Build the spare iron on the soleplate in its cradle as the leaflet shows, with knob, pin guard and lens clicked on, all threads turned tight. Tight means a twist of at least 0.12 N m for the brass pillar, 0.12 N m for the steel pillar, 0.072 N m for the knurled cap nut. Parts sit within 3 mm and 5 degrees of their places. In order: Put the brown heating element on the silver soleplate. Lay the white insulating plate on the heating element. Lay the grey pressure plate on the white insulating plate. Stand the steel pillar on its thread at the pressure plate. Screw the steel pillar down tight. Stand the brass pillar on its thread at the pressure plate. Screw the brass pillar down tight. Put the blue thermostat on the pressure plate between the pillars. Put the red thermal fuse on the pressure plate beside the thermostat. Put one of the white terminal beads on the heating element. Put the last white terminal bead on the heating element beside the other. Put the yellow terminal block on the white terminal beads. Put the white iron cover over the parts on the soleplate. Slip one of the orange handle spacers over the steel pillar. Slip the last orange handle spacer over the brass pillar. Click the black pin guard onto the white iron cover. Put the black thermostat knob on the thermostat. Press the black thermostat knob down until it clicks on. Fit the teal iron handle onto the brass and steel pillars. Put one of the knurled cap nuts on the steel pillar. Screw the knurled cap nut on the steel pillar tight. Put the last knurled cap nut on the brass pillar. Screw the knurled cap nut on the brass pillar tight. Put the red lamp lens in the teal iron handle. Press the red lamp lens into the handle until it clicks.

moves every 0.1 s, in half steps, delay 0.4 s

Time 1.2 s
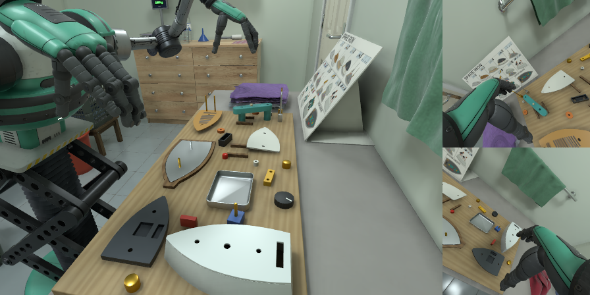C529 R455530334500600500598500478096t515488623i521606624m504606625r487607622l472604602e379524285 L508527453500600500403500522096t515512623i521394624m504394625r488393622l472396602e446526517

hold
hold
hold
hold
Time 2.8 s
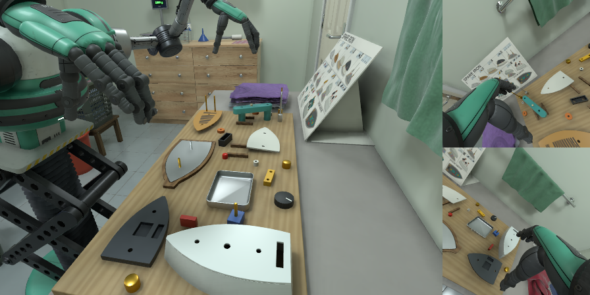C529 R460529333507600498599493485096t515488623i521606624m504606625r487607622l472604602e378524286 L509528451500600500403500523096t515512623i521394624m504394625r488393622l472396602e447526517

R552478505481474469500e491492498
R552474505478472466500
R553470507475470463500
R551468507470470459500e489496498
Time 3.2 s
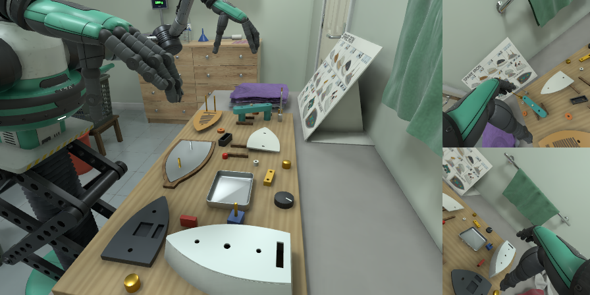C529 R470526334524597493597476500096t515488623i521606624m504606625r487607622l472604602e378523286 L509527451500600500403500523096t515512623i521394624m504394625r488393622l472396602e447526517

R547466510466468456500e487490499
R540462514461466455500e487492499
R535464519459466454500e485494497
R528464523456464450500e490494500
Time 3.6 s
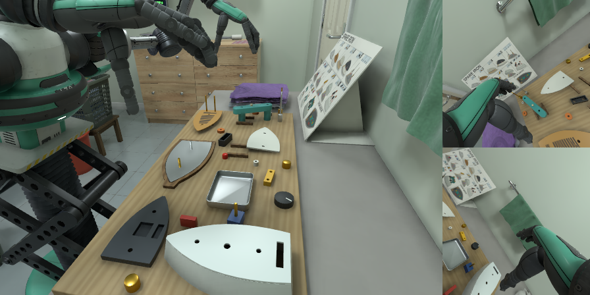C529 R483520335550585485585455526096t515488623i521606624m504606625r487607622l472604602e377523285 L509528451500600500403500523096t515512623i521394624m504394625r488393622l472396602e447526517

R518468527452464449500e487496499
R509472531447464446500e487498499
R497476533440464444500e485496499
R487488536434466443500e487498499
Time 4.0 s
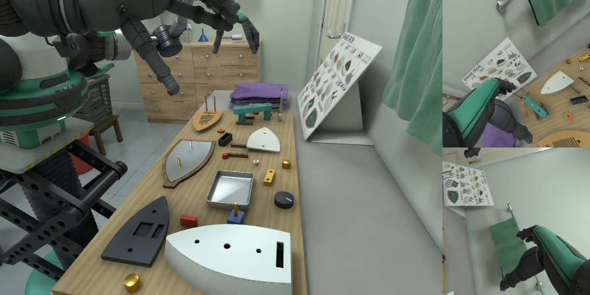C529 R493512338579558480557443560096t515488623i521606624m504606625r487607622l472604602e375521285 L509527451500600500403500523096t515512623i521394624m504394625r488393622l472396602e447526517

R483500535431472446500
R484508530430478452500
R485512524426482455500
R486516521422484454500
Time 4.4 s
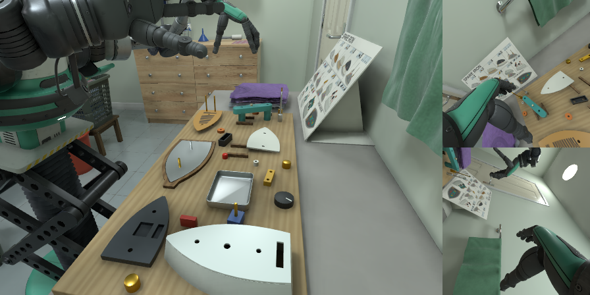C529 R494505345598514489515461591096t515488623i521606624m504606625r487607622l472604602e372520285 L509527451500600500403500523096t515512623i521394624m504394625r488393622l472396602e447526517

R485524524418484453500
R479530533411478452500
R471538543407470451500
R459550554401458450500
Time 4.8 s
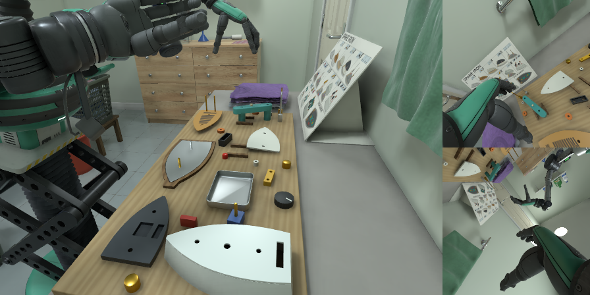C529 R491505352597476509494513599096t515488623i521606624m504606625r487607622l472604602e371519285 L509528451500600500403500523096t515512623i521394624m504394625r488393622l472396602e447526517

R447562557395448452500
R442572544392442457500e520478500
R443578519391440463500e523470503
R451578491393444471500e521472503
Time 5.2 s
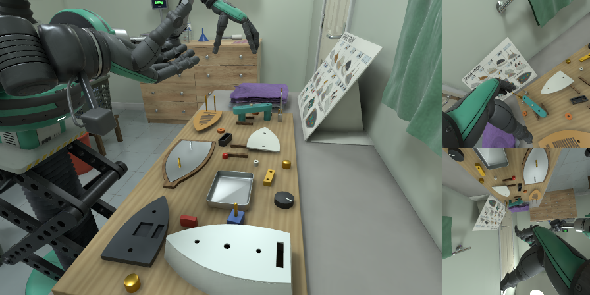C529 R484512361578461550494574567096t515488623i521606624m504606625r487607622l472604602e372518285 L509528451500600500403500523096t515512623i521394624m504394625r488393622l472396602e447526517

R461574464399450478500e521474501
R472562441404456483500e518476506
R480546427407462488500e516474507
R484528418412468493500e513474505
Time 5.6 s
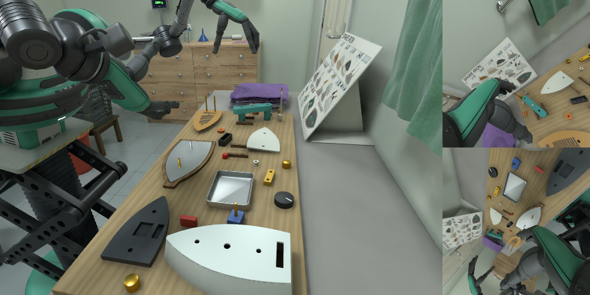C529 R470529370537502593510599494096t515488623i521606624m504606625r487607622l472604602e375515285 L509528451500600500403500523096t515512623i521394624m504394625r488393622l472396602e447526517

R487512413420474498500e510472506
R491500412428480500500e508474506
R492488418435486502500e505474505 L498498500
R490480426441490503500
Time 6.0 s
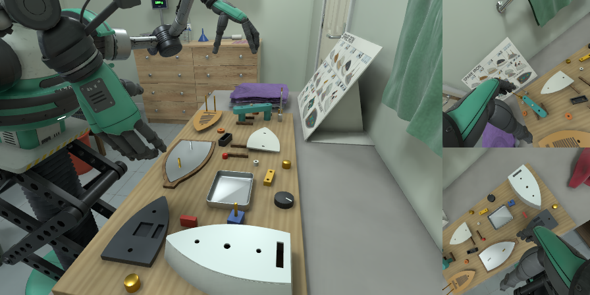C529 R464544355512562577533571438096t515488623i521606624m504606625r487607622l472604602e378510286 L509528451500600500403500523096t515512623i521394624m504394625r488393622l472396602e447526517

R489476435449494503500
R490474445458496503500
R492476455464498504500
R493480467472500504500e501484504
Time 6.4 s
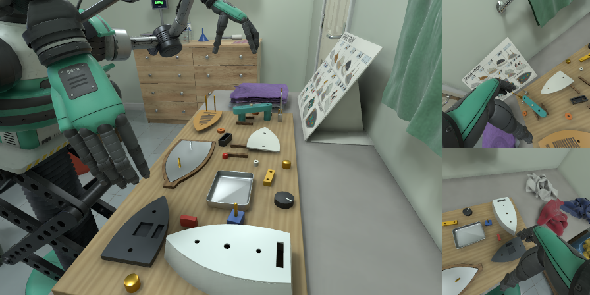C529 R462544335504593537544531416096t515488623i521606624m504606625r487607622l472604602e380504287 L509527451500600500403500523096t515512623i521394624m504394625r488393622l472396602e447526517

R495484477482502502500
R497488486488500501500
R497494495
hold
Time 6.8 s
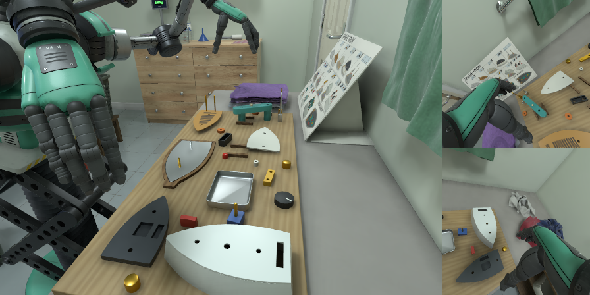C529 R460539322501600507546506412096t515488623i521606624m504606625r487607622l472604602e380502288 L509527451500600500403500523096t515512623i521394624m504394625r488393622l472396602e447526517

R500500500
hold
Lt500499500i500501500m500501500r500501500l500501500
R496504501503496497500 L494510501t500494501i500506501m500507500r500507500l500505503
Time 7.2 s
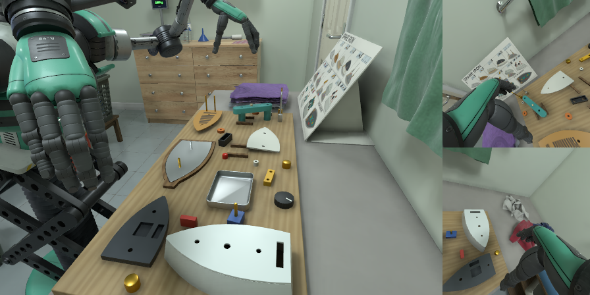C529 R459537319500600500546500411096t515488623i521606624m504606625r487607622l472604602e380500289 L509527451500600500403500523096t515512623i521394624m504394625r488393622l472396602e447526517

R492510502507488494500 L486524503t500491501i500507501m500506500r500508500
R490514502512480489500 L477540507t500483504i500512502m500507500r500509500l500506503
R489518505517472486500 L471552509t500496500i500503500m500502500r500502500l500499499
R486522503521466485500 L466566512t500498500i500501500r500503500l500501501
R486524503528460486500 L460576513500500498500t501481499i500508501m500505500l500502501
R486526503529458485500 L456582514t500503499i500501500m500503500
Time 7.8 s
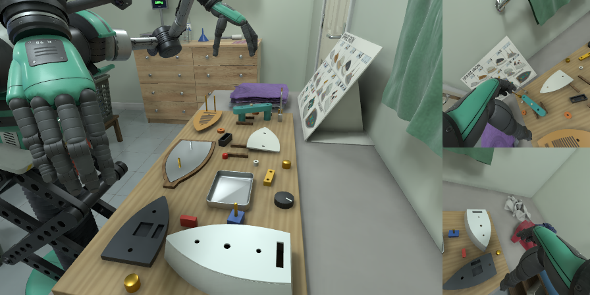C529 R458538319502600502550501413096t515488623i521606624m504606625r487607622l472604602e377502288 L507530451500600500403500523092t515507624i521400625m504399625r488399622l472399604e446527519

R486528503532456487500 L454586514t500492500i500506500m500504500
R486528503533456491500 L456584514t499511499i500496499m500501500
R488528503531458493500 L458582514
R492526502530464495500 L464572512
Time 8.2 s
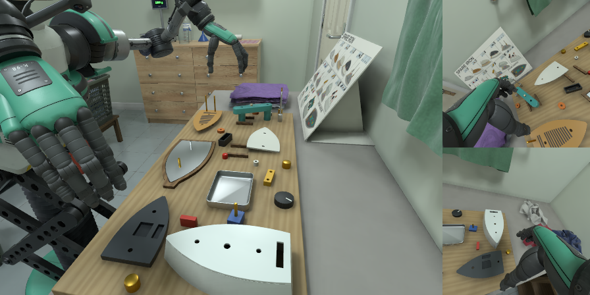C529 R456543321509598520570508429096t515488623i521606624m504606625r487607622l472604602e363516286 L500544454501600500403501523079t515497625i521405626m504402625r488403622l472401605e435528527

R492522502524470497500 L470560511
R495518503518476498500 L477546507
R495514503514482499500 L483534506500498498500
R496508501508490500500 L489520505
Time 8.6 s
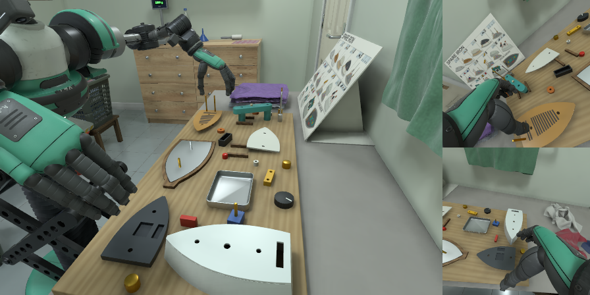C529 R454548322506590542588515454096t515488623i521606624m504606625r487607622l472604602e350527288 L492560456501600500403501523074t515496625i521408626m504405625r488404622l472404606e421522535

R498502500e504508501 L495506503500500500500
L500500500
hold
R500502500
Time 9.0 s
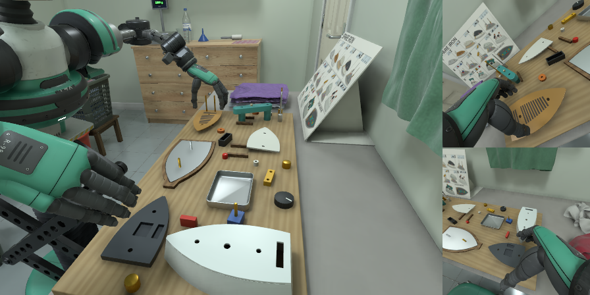C529 R452553324497581558596519478096t515488623i521606624m504606625r487607622l472604602e347529289 L485573458502600500402502522080t515501625i521405626m504405625r488404622l472404606e415518537

L500510500
L500526498
L500532498
L500526498
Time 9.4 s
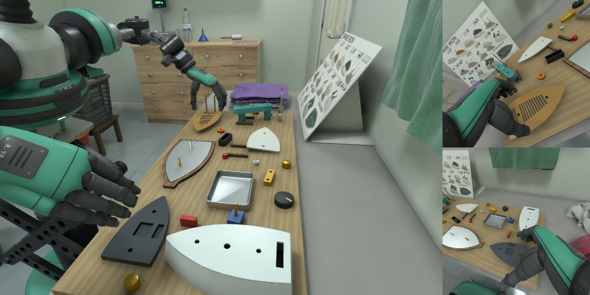C529 R452553324496581559596520480096t515488623i521606624m504606625r487607622l472604602e348530289 L485574458502600500402502522080t515501625i521405626m504405625r488404622l472404606e415517537

L500516500
hold
L498502500
hold
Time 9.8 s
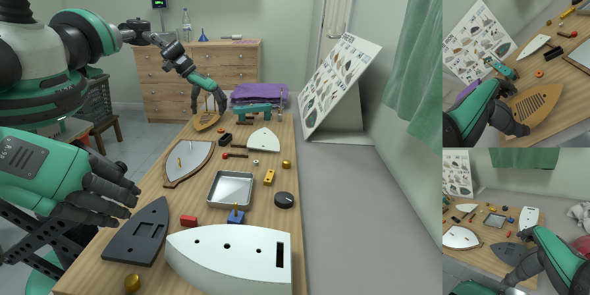C529 R452553324496581559596520480096t515488623i521606624m504606625r487607622l472604602e348530289 L485578458502600500403502522080t515501625i521405626m504405625r488404622l472404606e415518537

Lt501500500
L500498500
L500494500
L500490500
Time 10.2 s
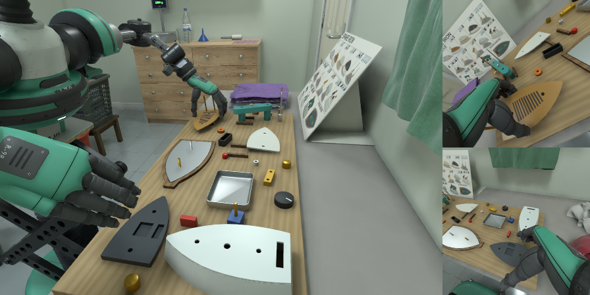C529 R452553324496581559596520480096t515488623i521606624m504606625r487607622l472604602e348530289 L485580458502600500402502522081t515501625i521405626m504405625r488404622l472404606e416519536

L500488500
L500490500
hold
hold
L500508500
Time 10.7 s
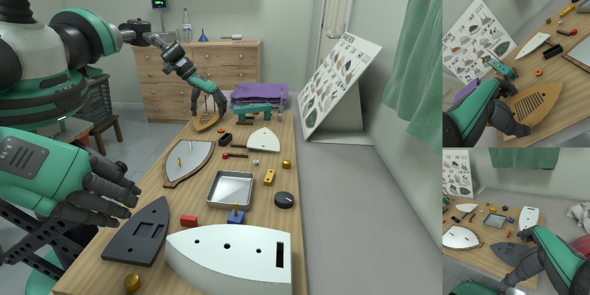C529 R452553324496581559596520480096t515488623i521606624m504606625r487607622l472604602e348530289 L485579458502600500402502522081t515501625i521405626m504405625r488404622l472404606e416519537

L498516500500498500500
L498512500
hold
Lt499500500
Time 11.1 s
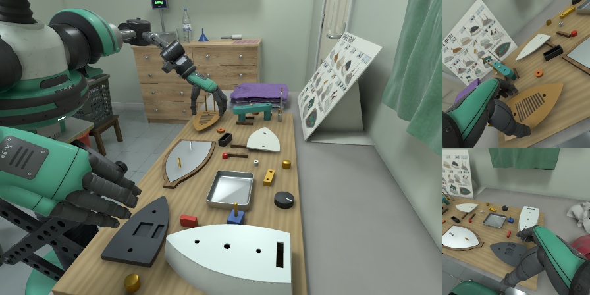C529 R452553324496581559596520480096t515488623i521606624m504606625r487607622l472604602e348530289 L485578458502600500402502522081t515501625i521405626m504405625r488404622l472404606e415518537

hold
Lt500498500i500502500m500503500r500503500l501510503
L500502500t500496500i500504500m500505500r500505500l501513503
L500504500i500504500m500501500r500505500
Lt500495500i500499500m500499500r500505500l500506500
Lt500494500m500499500r500505500l500504500
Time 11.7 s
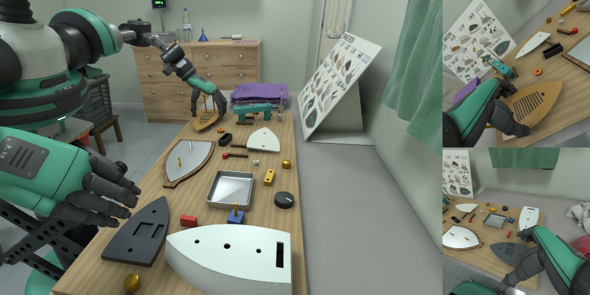C529 R452553324496581559596520480096t515488623i521606624m504606625r487607622l472604602e348530289 L484580458502600500402502521081t515502625i521405626m504405625r488404622l472404606e416519536

L498504500r500501500l500504500
Lt500493500l500505500
Lt500492501r500499500l500505500
Ll500504500
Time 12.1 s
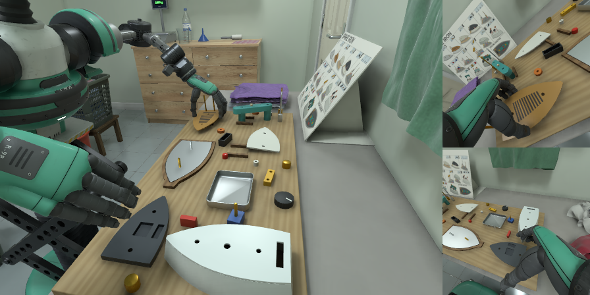C529 R452553324496581559596520480096t515488623i521606624m504606625r487607622l472604602e348530289 L485580458502600500402502521080t515501624i521406625m504405625r488409621l473418609e416519536

Ll500505500
Ll500505500
Lt500494500l500505500
Ll500505500
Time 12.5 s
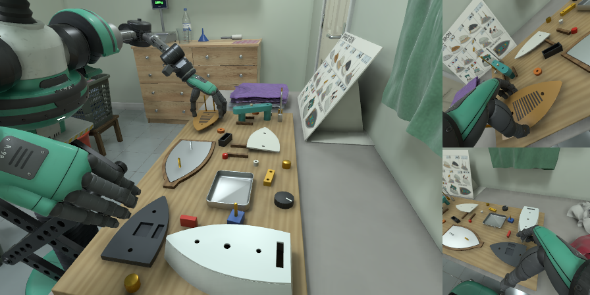C529 R452553324496581559596520480096t515488623i521606624m504606625r487607622l472604602e348530289 L484580458501600500402501521080t515499624i521405625m504404625r488408621l473423609e416519536

Ll500505500
Lt500493500l500505500
Lt500492501l500505500
L502504502l500505500
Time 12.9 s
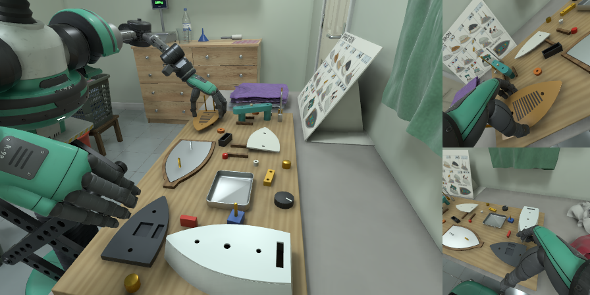C529 R451553324496581559596520480096t515488623i521606624m504606625r487607622l472604602e348530289 L484580458501600500402501521079t515499624i521405625m504404625r487408621l473428609e416519536

Lt500492501l500505500
Lt500493500l500505500
Lt500494500l500505500
Ll500505500
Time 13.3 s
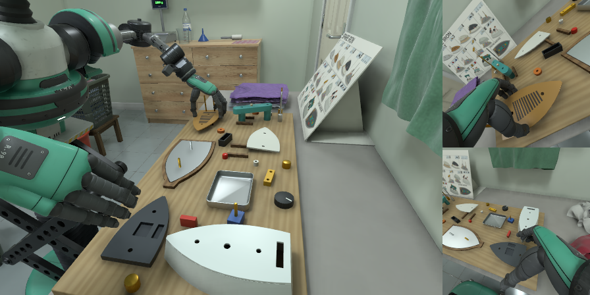C529 R452553324496581559596520480096t515488623i521606624m504606625r487607622l472604602e348530289 L484580458501600500402501521078t515498624i521405625m504404625r487408621l473435609e416519536

Lt500493500l500505500
Ll500505500
Ll500502500
Lt500496501l498490502
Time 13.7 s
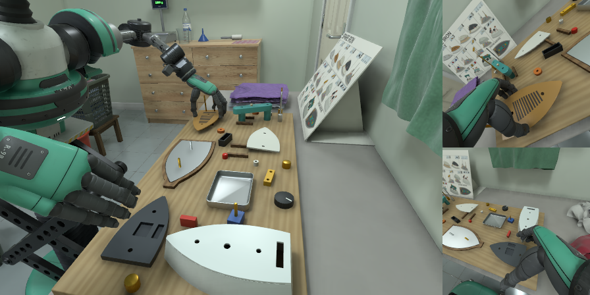C529 R451553324496581559596520480096t515488623i521606624m504606625r487607622l472604602e348530289 L484580458501600500402501521078t515497624i521405625m504404625r488408621l473441609e416519536

Lt500488500i500505500m500503500r500502500l500462499
Lt501482500i500508501m500504500r500503500
L500504500t501486500i500505501m500503500r500502500
Lt501485500i500506501m500504500r500502501l501495498
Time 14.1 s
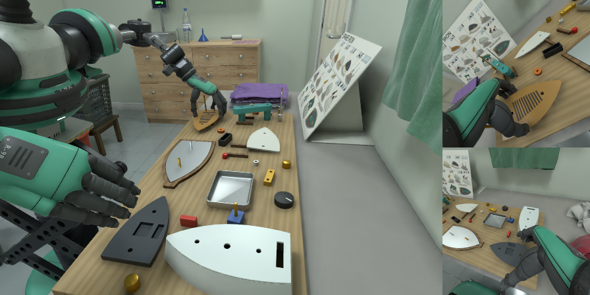C529 R451553324496581559596520480096t515488623i521606624m504606625r487607622l472604602e348530289 L484580458501600500402501521077t515497624i521405625m504404625r487408621l473446609e416519536

Lt501484500r500503501
Lt501482500i500507501
Lt501481499i500508500m500505500r500502500
hold
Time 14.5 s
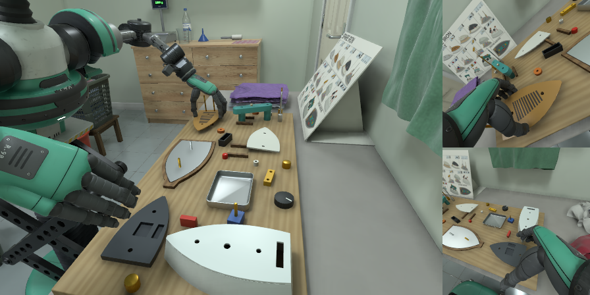C529 R451553324496581559596520480096t515488623i521606624m504606625r487607622l472604602e348530289 L484580458501600500402501521076t515496624i521406626m504405625r487408621l473409609e416519536

Lt501479499i499509500
Lt501477499m500506500
Lt501476499i499510501r500503500l499497499
Lt501475498i500511501m500507500
Lt501474498i500512501
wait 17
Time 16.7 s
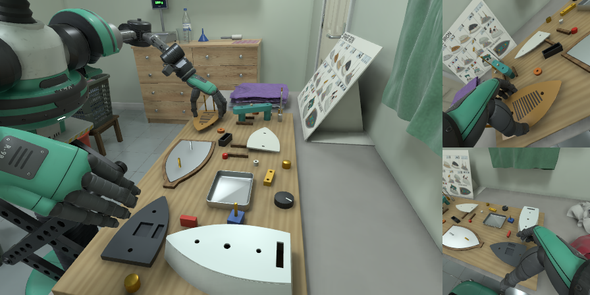C529 R451553324496581559596520480096t515488623i521606624m504606625r487607622l472604602e348530289 L484580458501600500402501521075t515496624i521406625m504405625r487409621l473412610e416519536

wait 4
L502502500t501487500i500506501m500504500r500502500l500499500
L502500500t500501500i500501500m500501500r500500501l500501500
L502498500i500499500m500499500r500499500l500499500
L500494500t500502500i500498500m500498500r500498500l500498499
L500486500t500502500i500497500m500497500r500497500
L500480500t500503500i500497500m500496500r500496500l500497499
L500476500t500506500r500496500l499494498
L500478500t500504500i500501500m501500500l499494498
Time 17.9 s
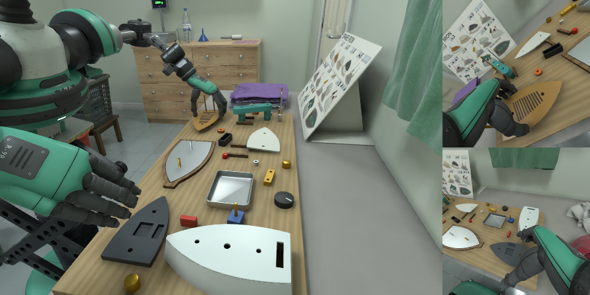C529 R452553324496581559596520480096t515488623i521606624m504606625r487607622l472604602e348530289 L484580458501600500402501521077t515498624i521406625m504405625r487408622l473412609e416519536

L500486502i500501500m500502500l500495498
hold
hold
Lm500501500
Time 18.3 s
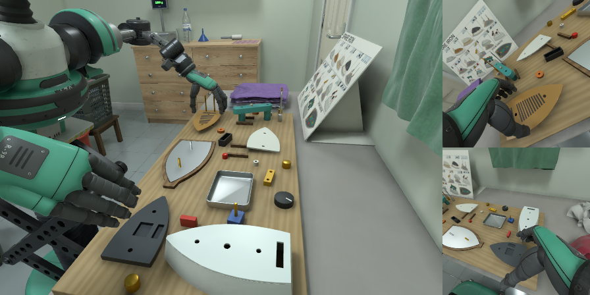C529 R452553324496581559596520480096t515488623i521606624m504606625r487607622l472604602e348530289 L484576458502600500402502521086t515502624i521402625m504401625r487404622l472407608e415518537

Lt500499500i500501500r500501500
L498496498t501494501i500503500m500501500
L498492498t500498500i500501500m500501500l500501500
L500494500500498500500m500501500
Lm500501500
Lt500501500
